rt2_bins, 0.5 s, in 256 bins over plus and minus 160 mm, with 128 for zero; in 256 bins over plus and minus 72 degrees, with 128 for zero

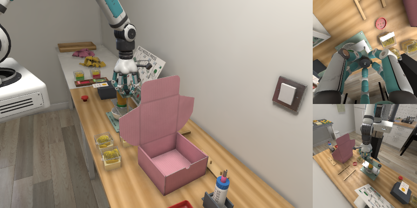R 536 48 204, -1 0 -100, -98 19 1, 38, tips 0 -27 147, 26 -9 147, 16 22 147, -16 22 146, -26 -8 147. Base. Camera 1 -688 606, 62 63 -46, 72 -69 3

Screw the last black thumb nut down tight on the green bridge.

0 129 128 128 128 128 126 209 128 132 128 124 130 128 126 125 128 129 126 129 132 129 128 128 128 128
